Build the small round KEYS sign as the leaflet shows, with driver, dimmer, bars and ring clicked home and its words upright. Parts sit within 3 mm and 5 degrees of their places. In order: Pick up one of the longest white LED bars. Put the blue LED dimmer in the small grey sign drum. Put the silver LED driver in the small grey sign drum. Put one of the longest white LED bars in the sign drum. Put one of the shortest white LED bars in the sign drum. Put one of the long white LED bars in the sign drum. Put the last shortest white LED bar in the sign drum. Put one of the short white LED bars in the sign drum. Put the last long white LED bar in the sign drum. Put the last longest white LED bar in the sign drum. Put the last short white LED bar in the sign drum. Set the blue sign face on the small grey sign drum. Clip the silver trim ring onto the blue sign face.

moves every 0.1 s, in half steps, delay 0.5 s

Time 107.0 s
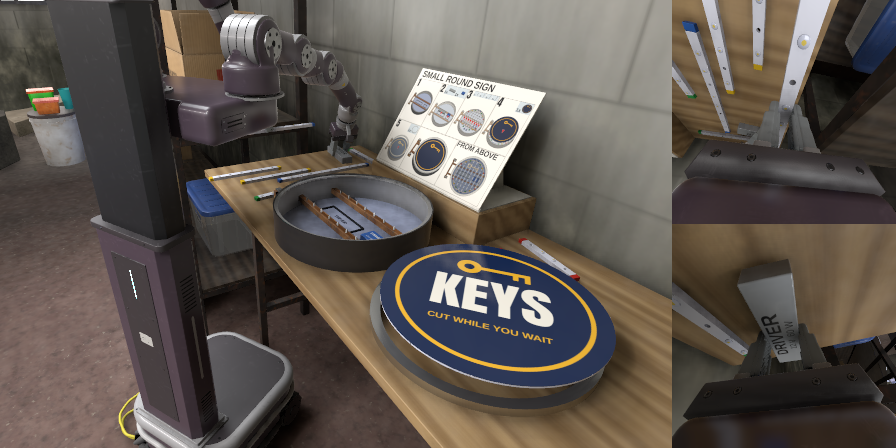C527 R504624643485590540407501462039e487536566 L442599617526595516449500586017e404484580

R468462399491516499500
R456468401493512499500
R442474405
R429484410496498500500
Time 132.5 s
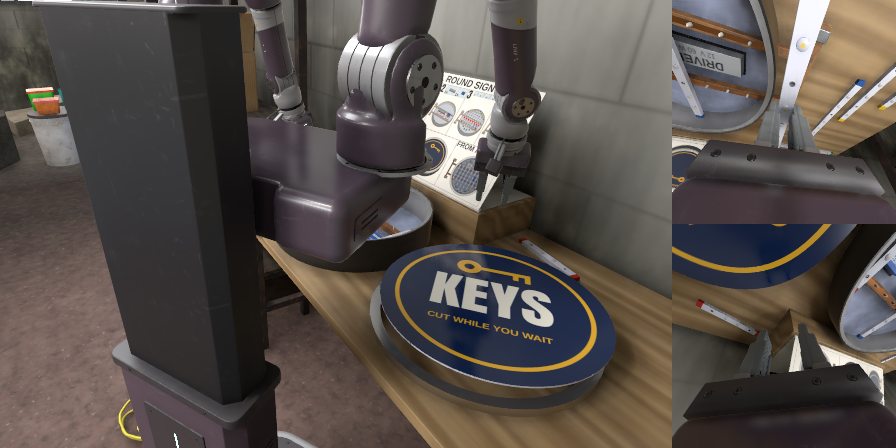C527 R587589459508595530404499528040e551476417 L482596538524595519441499581017e455482497

R586560487499466498500 L546510398498504501500
R584558488501468497500 L544520399498506501500
R571552489501472497500 L543530401
R554540490501478497500 L542540404497504499500
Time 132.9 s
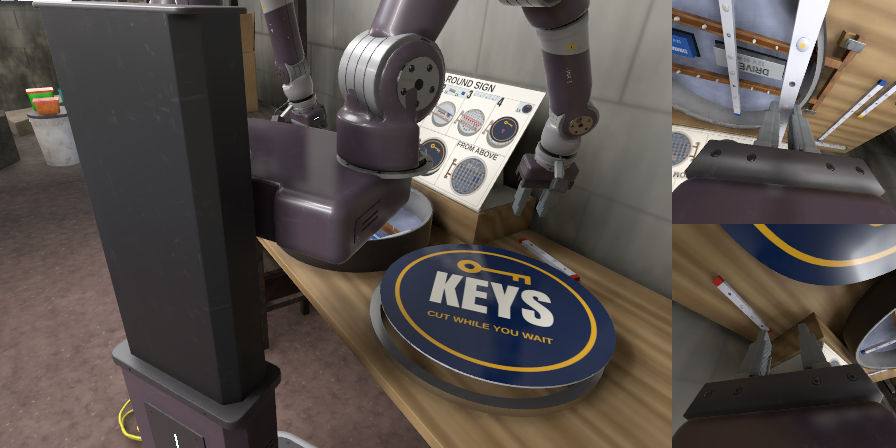C527 R607596456500595531400499501040e566486417 L491588519525595518444499583017e460472482

R531520496501488497500 L539544407498504496500
L536546411498504496500
R498498501 L525546431
L514544457
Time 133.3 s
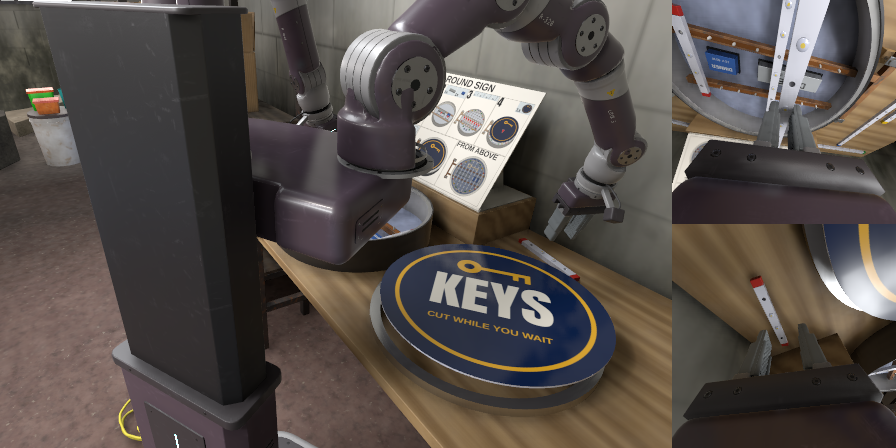C527 R626608453492595530403499477040e580505416 L501591498525595517446499584017e465473468

L507528480499502498500
hold
hold
L497498499500500500500
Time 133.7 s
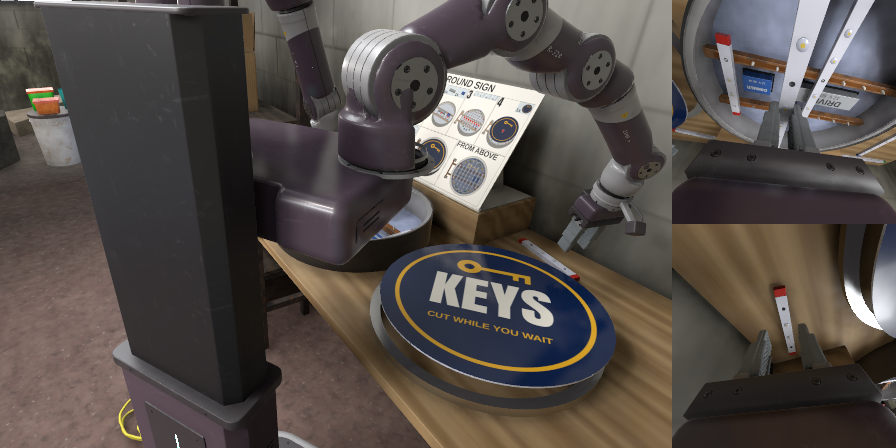C527 R631613452490595529405500469040e585516416 L509601480526595517448499585017e468482456

hold
hold
hold
hold
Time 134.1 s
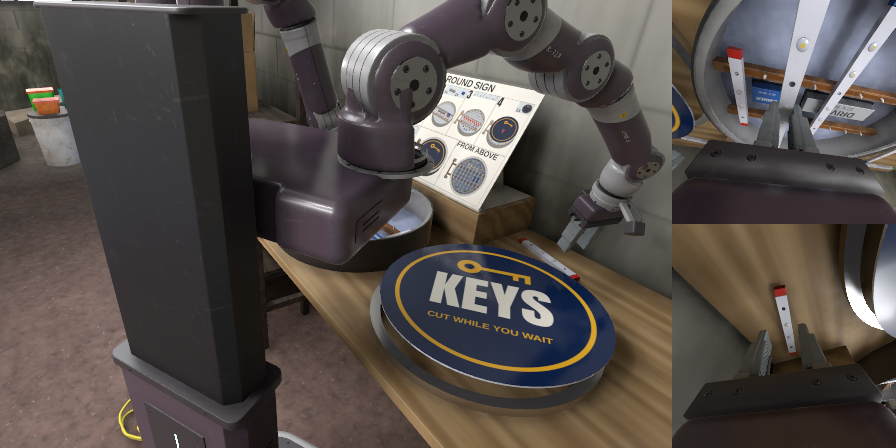C527 R631613453491595529405500469040e585516416 L511606476526595516449500586017e469488453

hold
R494496501 L494500501
L494500502
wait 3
L516504513
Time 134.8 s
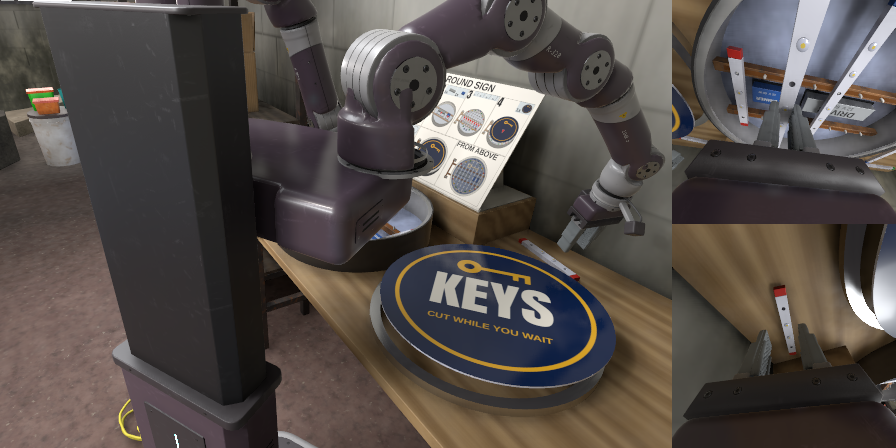C527 R631613453491595529405500469040e585516416 L511606476526595516449500586017e469488453

L535510526
L537520530500502500500
R498498501 L529528522502502499500
L514532512
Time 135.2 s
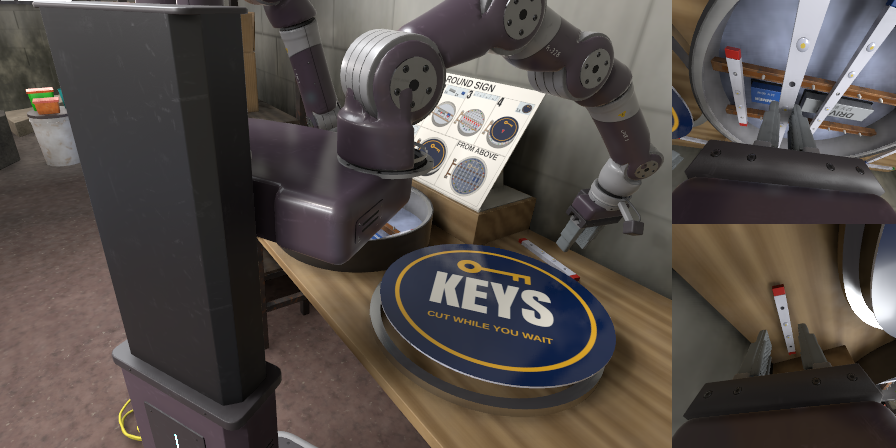C527 R631613453491595529405500469040e585516416 L510606476526595516449500586017e469488453

L501534502
L497530497
L497524497
L497520499
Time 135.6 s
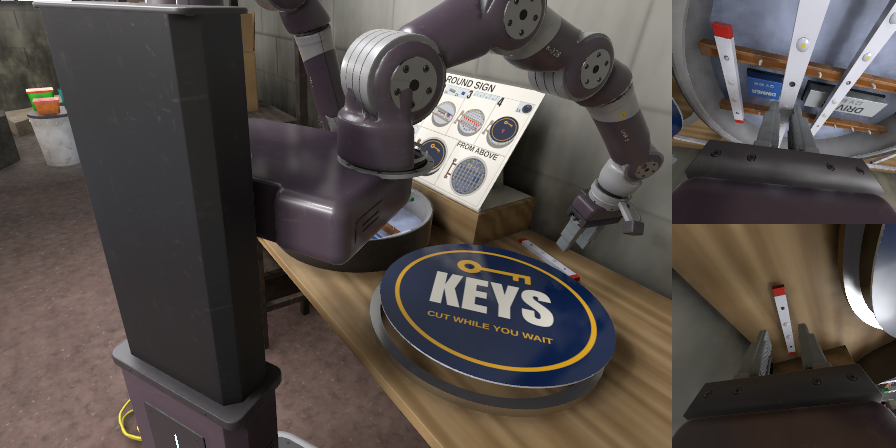C527 R631613453491595529405500469040e585516416 L517610481526595515449500586017e475491458

L498520501
L497522499
L498520501
L496520502
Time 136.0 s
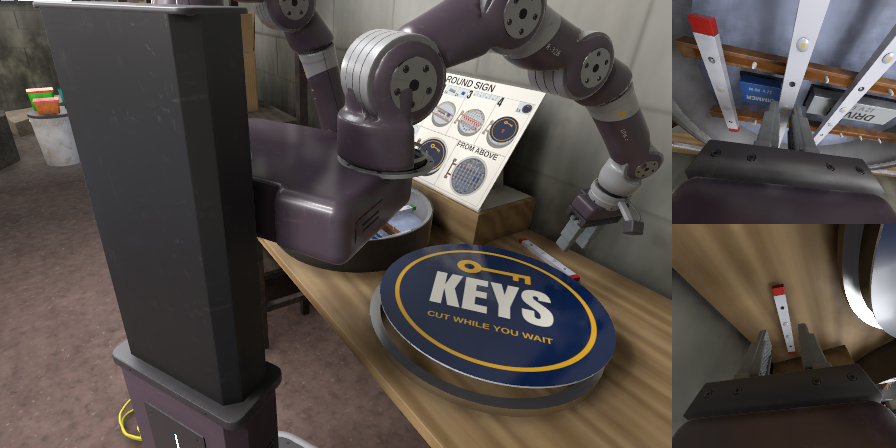C527 R631612453491595529405500469040e585516416 L518617482526595516450499586017e477498458

hold
hold
hold
R491516525 L497510499
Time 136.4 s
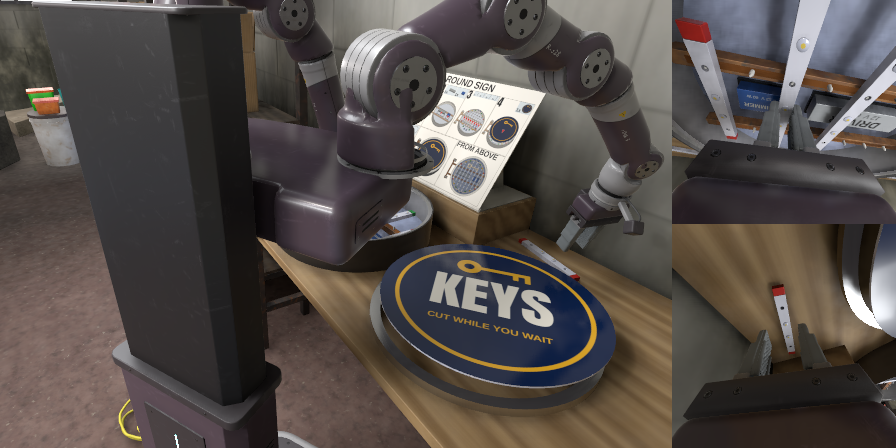C527 R631612453491595529405500469040e585516416 L518620482526595516450499586017e477502458

R485538547 L497500499500500500510
R483550553500502500500
R485550541500502500500 L497494499
R488548523 L496464495
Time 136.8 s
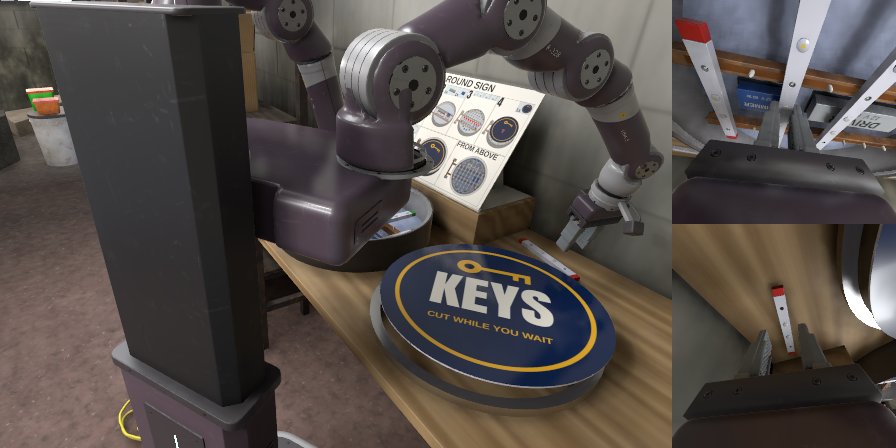C527 R631612452491595530405500469040e585516416 L518620482527595516450499586017e476503458

R491542510 L493432499
R495524504 L471420512500494500500
R496508502502500499460 L443426529500488500523
L418448543500484500500
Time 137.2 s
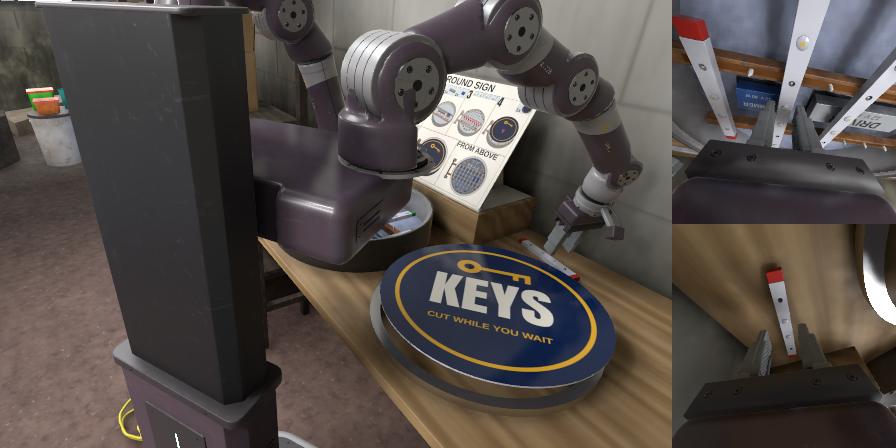C527 R629621462490595529405499470040e584523420 L519620482527595516450499586027e476503458

R496496500500500500500 L404470551500482500500
R493468499 L394484553500480500500
R493434499500502500500 L393488554502478499500
R481416495500514500500 L393488554502478499500
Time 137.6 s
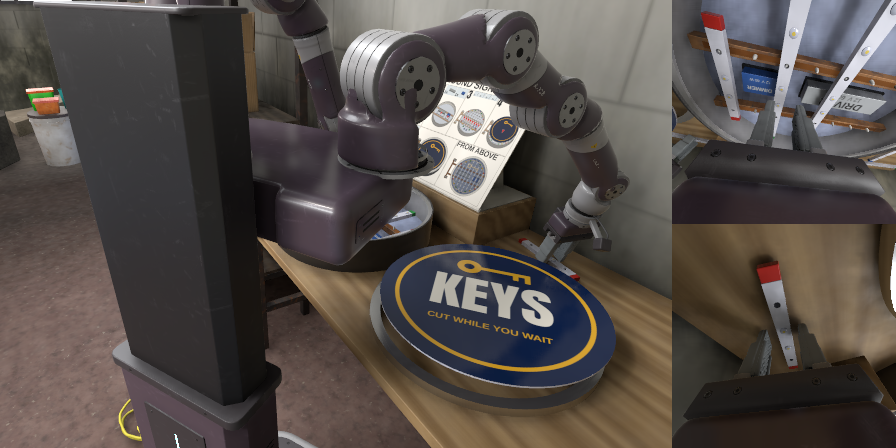C527 R628628464490595529405500470034e583531422 L515607484527595517447499585030e474492458

R466420493500528500500 L392492552503478501500
R455430491500536500500 L392494552503478501500e458490524
R448442490498538501500 L391496555502478499500
R448456490498540501500 L391496555502478499500
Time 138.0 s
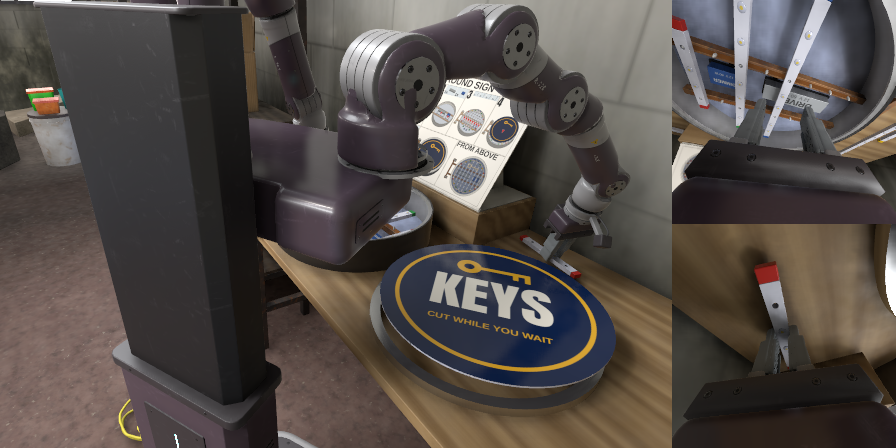C527 R627624464490595529405500470017e583529422 L496601494526594520437500578050e460485459

R450466489501540502500 L393496554503478501500
R450472489501540502500 L393496554503478501500
R450476489498540501500 L396496551503478501500
R450476489498540501500 L408496543503480501500
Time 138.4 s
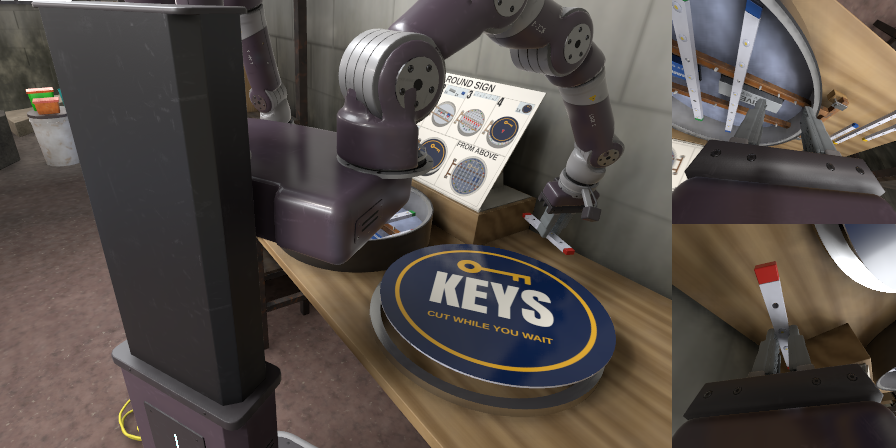C527 R621609463498595531400501490017e579509421 L474599505523594525426501567050e449483463

R450478489500538500500 L428496535501486502500
R456480488500534500500 L458498520501492502500
R467484490501526502500
R484492494501514502500
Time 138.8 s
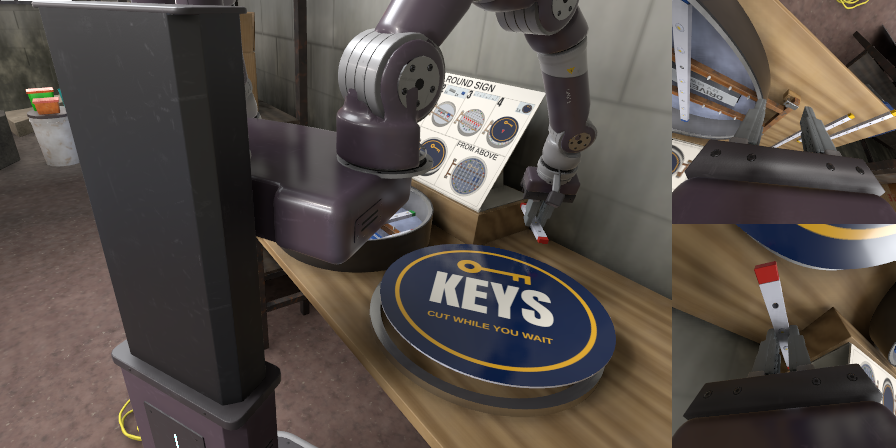C527 R610602460506595530402500520017e570495420 L453599517520594529417501555050e439482469

R494498496
R499500498
hold
hold
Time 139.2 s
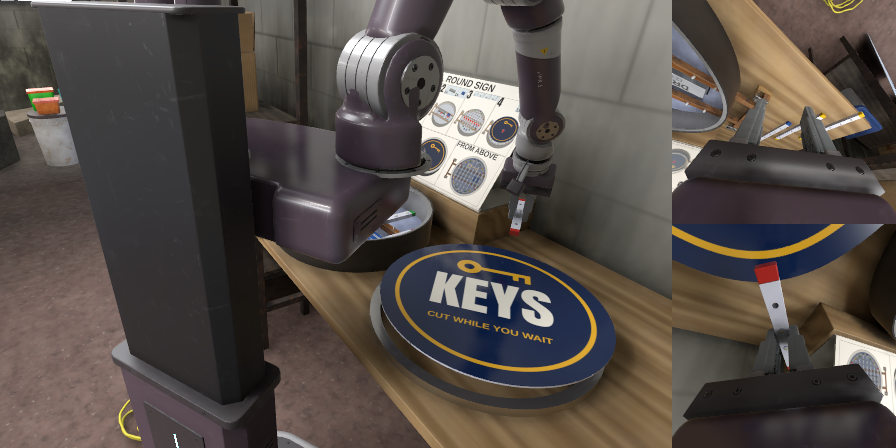C527 R600598459514595527411501545017e562486421 L441599523517594531412501548050e433483474

hold
L498498496
hold
hold
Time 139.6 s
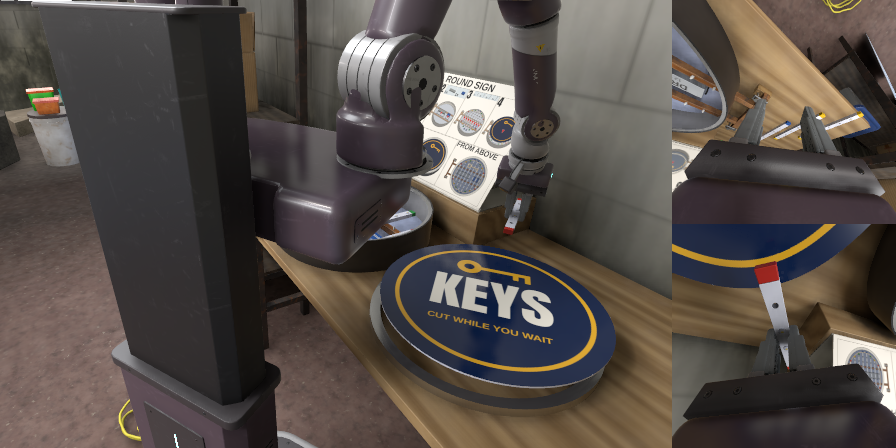C527 R599598458515595527412500548017e561484421 L441599523517594531412500548050e433483474

L499498498
R499498498
hold
B500503497
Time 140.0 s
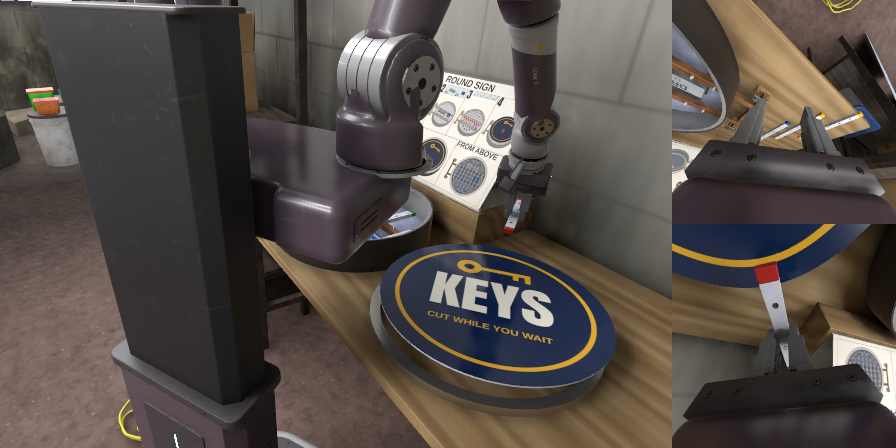C527 R599598458515595527412500548017e561484421 L441598523517594531412500548050e433483473

B499511487
B498524472
R494496501 L494500501 B497537458
B496548446
B496556437
B496562430
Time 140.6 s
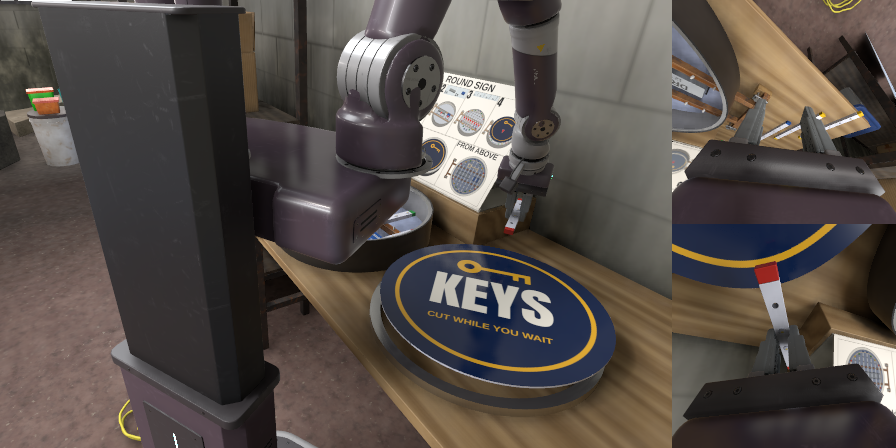C527 R599598457515595527413500549017e560484421 L441598523517594531412500548050e433483474

B497565426
B497565425
B497562428
B496558433
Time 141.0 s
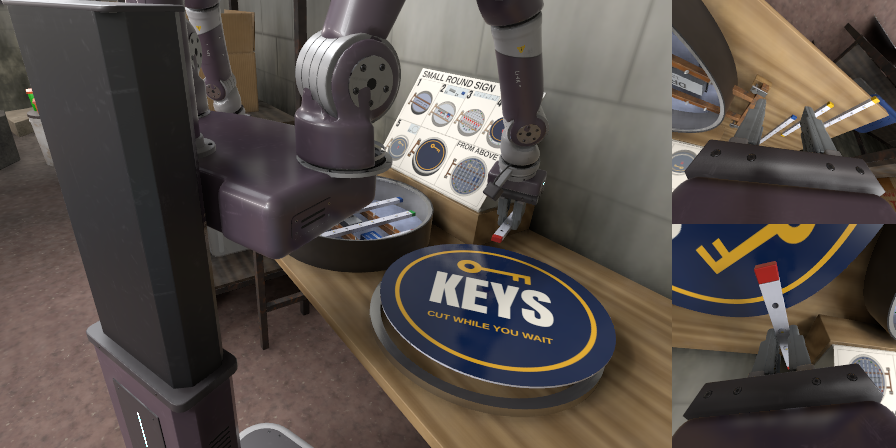C527 R591598447518595525420500560017e549484416 L443598533521594528420500559050e428483483

B497551442
B497541453
B498529467
B498516481
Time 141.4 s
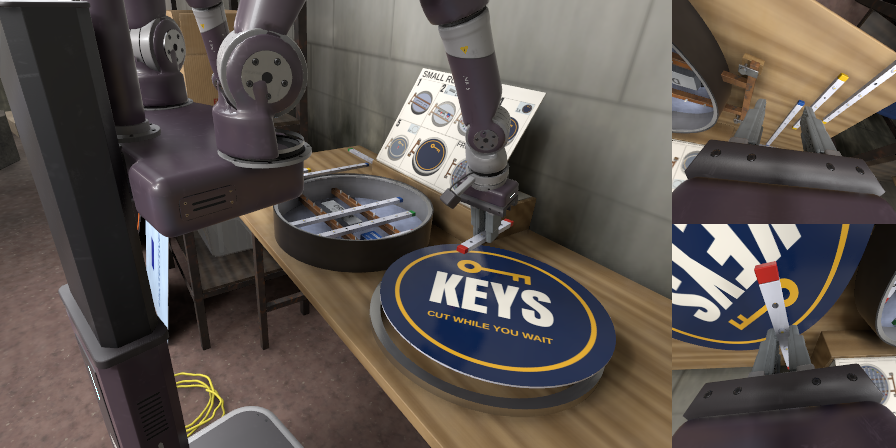C527 R574598433523595520435500576017e528484411 L448598549527594523434500575050e424482503

hold
hold
hold
hold
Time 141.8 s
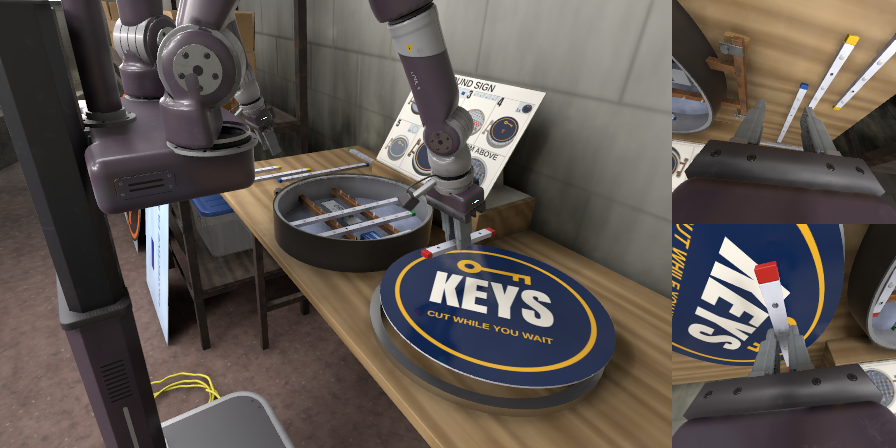C527 R560597425526595516448500585017e509484411 L454599560530594518447500585050e423482519

hold
hold
hold
hold
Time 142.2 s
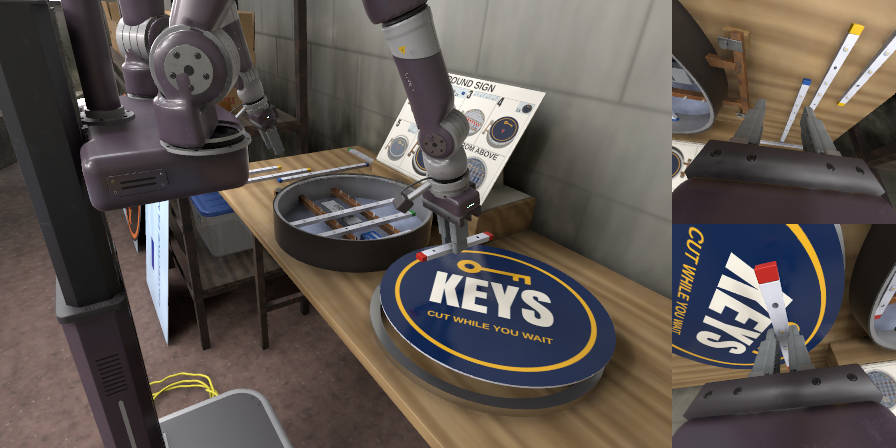C527 R559598423526595516449500586017e506484411 L456598560530594518449500586050e423482522

hold
R478498525 L479512522499500503500
R456498556 L458530550499500503482
R438498580 L445546569497500503500
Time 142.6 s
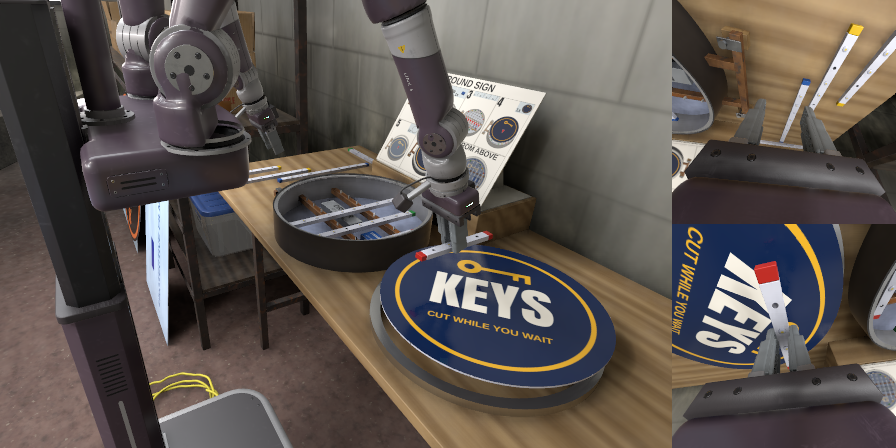C527 R558598424526595516449500586017e506484411 L455598560530594518449500586050e423482522

R432498590 L441554575498498505500
R428500591 L449554563
R427500590 L462546544500500504500
R429500589 L481524521501500502500
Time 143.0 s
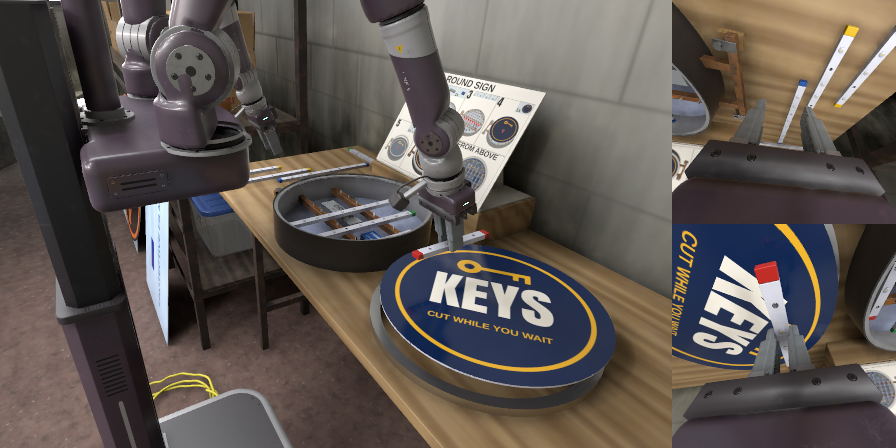C527 R556598427526595516449500586017e505484412 L453600563529594518449500586047e423483524

R431500588 L493506505
R431500588
R431500588
R431500592
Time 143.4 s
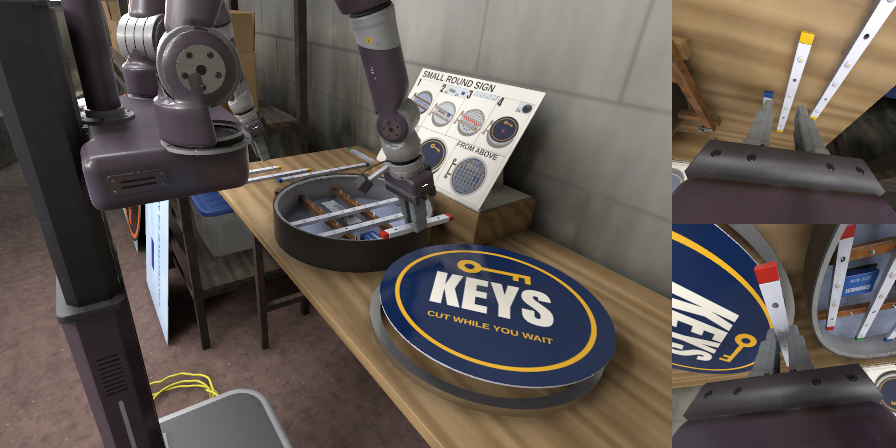C527 R542598446527595515450501586017e498482423 L443611577527595516448501586032e419493537

R431500592
R430500591
R430502591
R431502592
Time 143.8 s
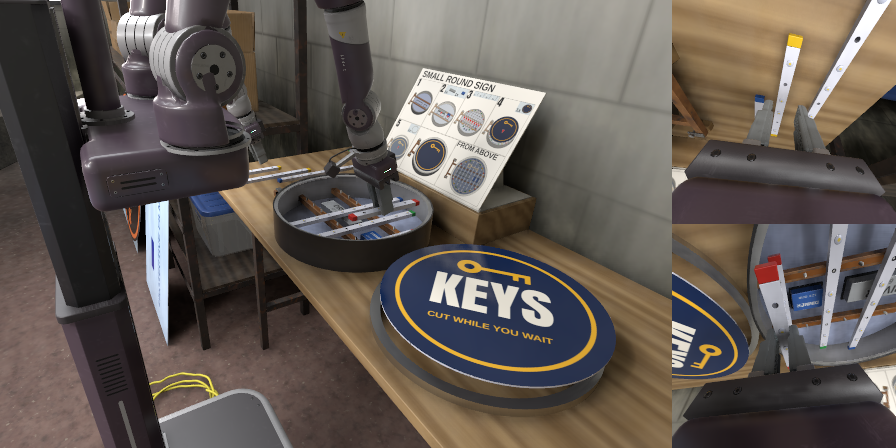C527 R527598465527595515450501586017e492480437 L441614579527595516448500586032e418496540

R431504592
R432504592502500499500
R432504592
R431506592
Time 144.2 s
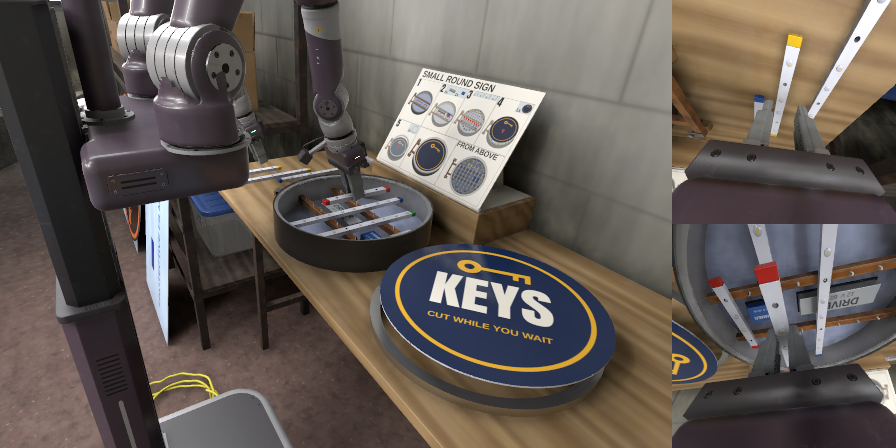C527 R511599487527595515450500586017e483479458 L441614579527595516448500586032e418496540

R433508587
R446518568
R463526546
R482518523
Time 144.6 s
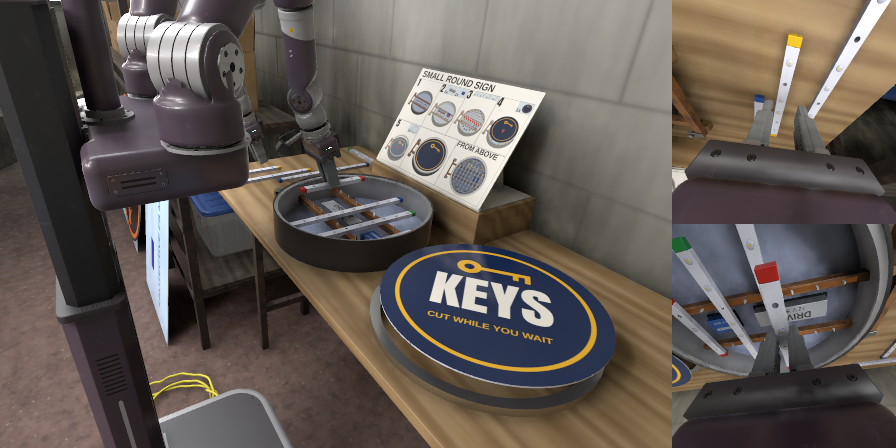C527 R498600504527595515450501587017e475480469 L441614579527595516448500586032e418496540

R496506506
hold
hold
R499498498
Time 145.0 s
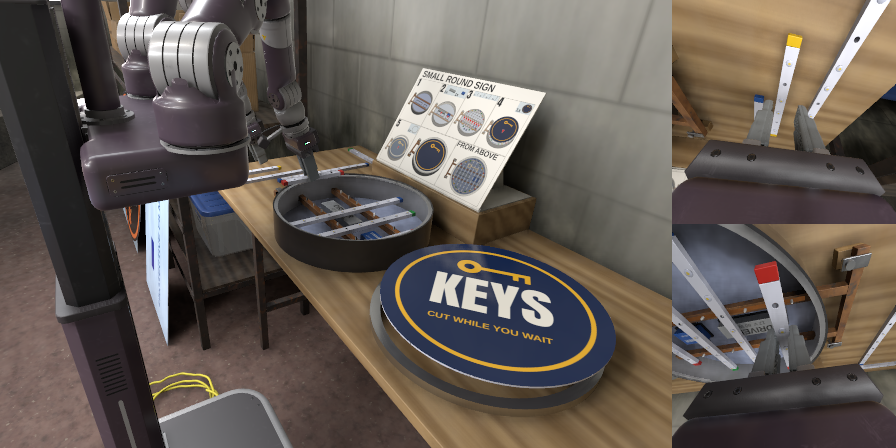C527 R486603520527595515450501587017e465486478 L441614579527595516448500586032e418496540

hold
hold
hold
hold
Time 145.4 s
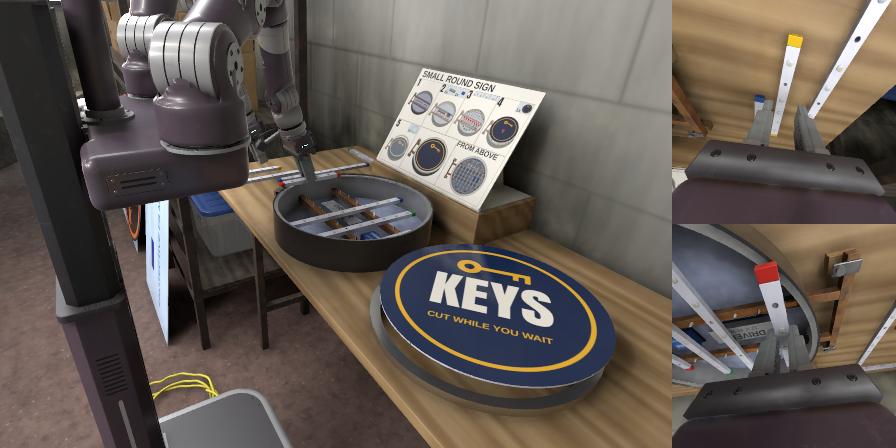C527 R484605522527595516450500586017e463489480 L441614579527595516448500586032e418496540

hold
R500498496
L500496496
R500498496
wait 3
R521504513
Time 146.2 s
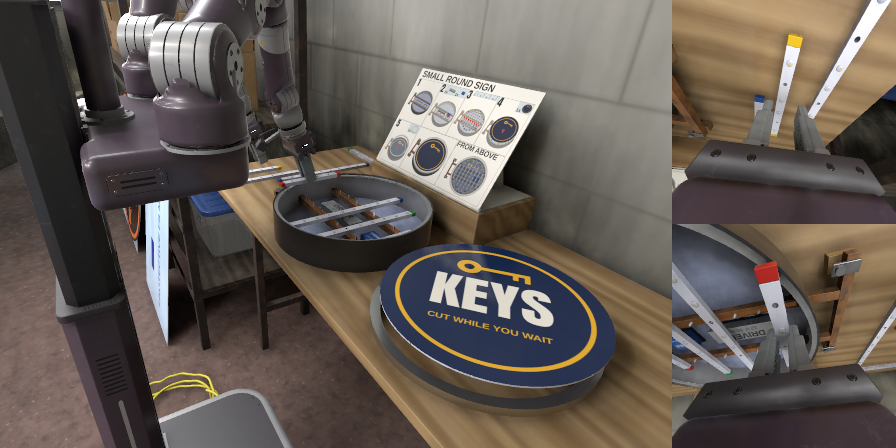C527 R484605522527595516450500586017e464489480 L441614579527595516448500586032e418496540

R541510526
R547518528501500502500
R537526521
R520534511
R506536504
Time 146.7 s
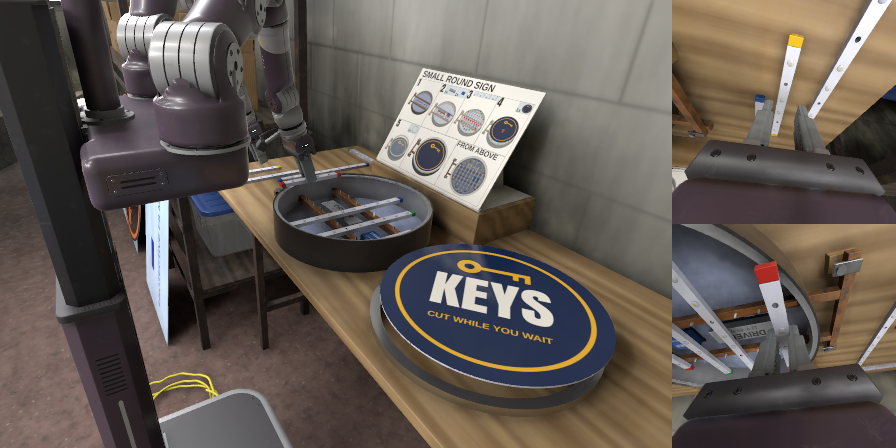C527 R485605522527595516450500586017e464489480 L441613579527595516448500586032e418496540

R497530499
R497526497
R498522496
R500522496
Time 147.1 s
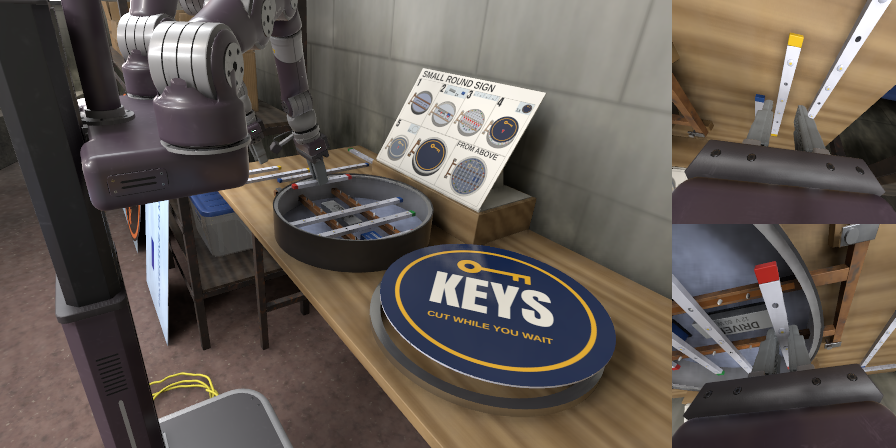C527 R493609527526595515450500586017e469496482 L441613579527595516448500586032e418496540

R500522496
R500522496
R499522494
hold
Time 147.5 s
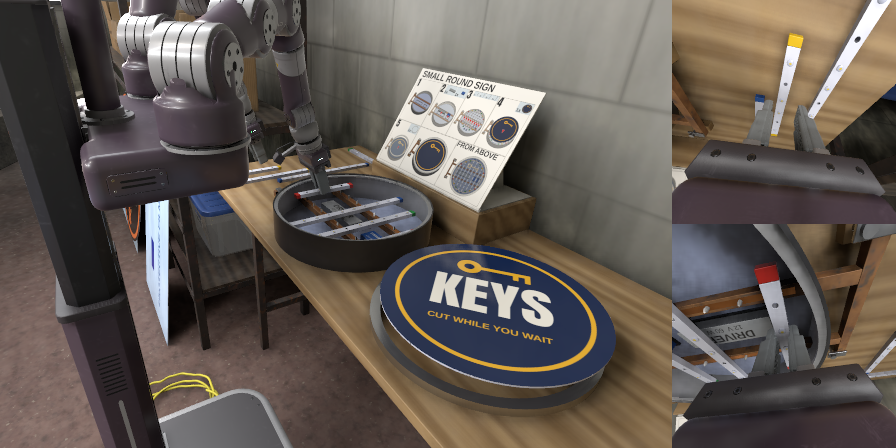C527 R494617528526595516450500586017e470503483 L441613579527595516448500586032e418496540

hold
hold
R500510496 L523518512
R498502496500500500510 L545538524
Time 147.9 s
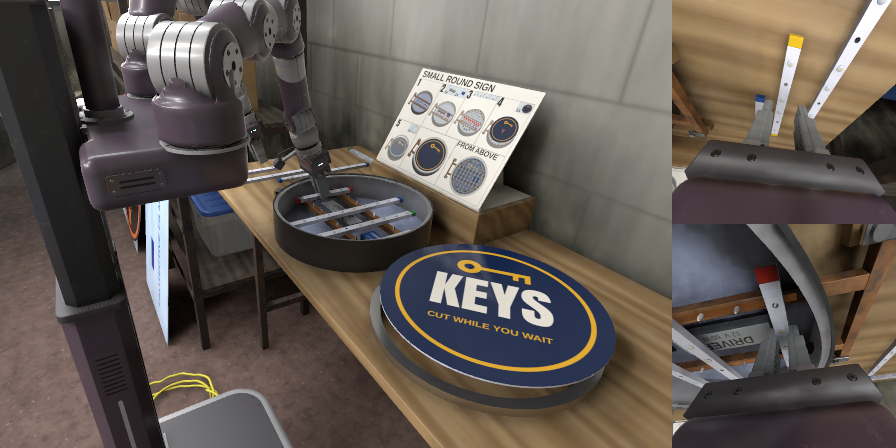C527 R494619528526595517450499586017e470505483 L441613578527595516448500586032e418496540

R498498496 L548552525
R499490498 L538552519
R500464496 L524548510
R501434491 L512540502
